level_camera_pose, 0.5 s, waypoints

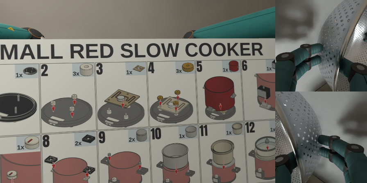R 46 211 400, -62 78 -5, 78 62 6, 0, tips 0 -14 145, 12 2 145, -12 2 144. L -189 202 388, 64 77 5, 77 -64 5, 0, tips 0 12 145, 12 -5 145, -12 -5 145. Base. Head -4 29. Camera 272, 0 48 88, 100 0 0
R512553350438578495578562506000t500500500i500500500m500500500 L453550347564577505577436505000t500500500i500500500m500500500 B500500500 E500500

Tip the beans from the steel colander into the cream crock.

R514555350437578495578563506000t500501500i500500501m500500501 L450552347565576505576435506000t500499500i500499500m500499500
